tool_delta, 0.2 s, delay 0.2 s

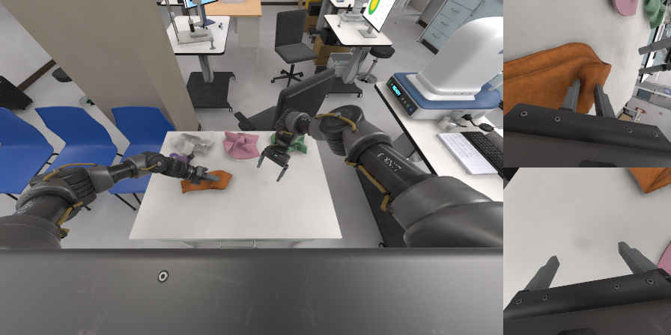R 83 699 416, -33 86 -38, -77 -1 64, 108. L -177 723 386, 73 67 8, 68 -72 -17, 27. Base. Camera 1554, 0 85 53, 100 0 0

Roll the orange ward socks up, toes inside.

R500500500 L501511486500500500501 B500500500
